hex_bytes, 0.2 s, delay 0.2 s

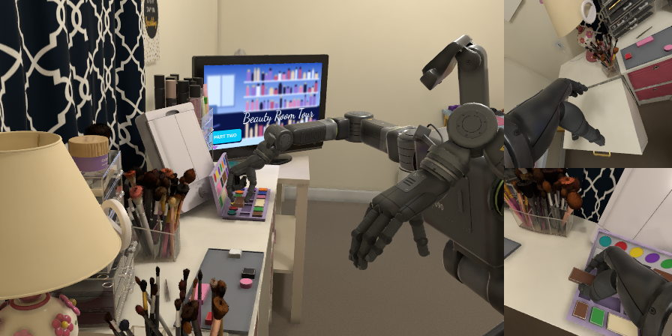R -24 503 1424, -4 91 -41, -99 0 10, 14, tips 15 26 124, 16 67 125, 7 44 64, -10 42 57, -22 42 52. L 226 340 726, 0 100 0, 97 0 24, 96, tips 15 12 123, 21 -106 124, 4 -106 125, -13 -107 122, -28 -104 102. Camera 568, 1 28 96, 100 -3 0

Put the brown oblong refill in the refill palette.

5D57D6704800800800FFF800800800800800800800800800800800800800800800800800800800800800000800800800800800800800800800800800800800800800
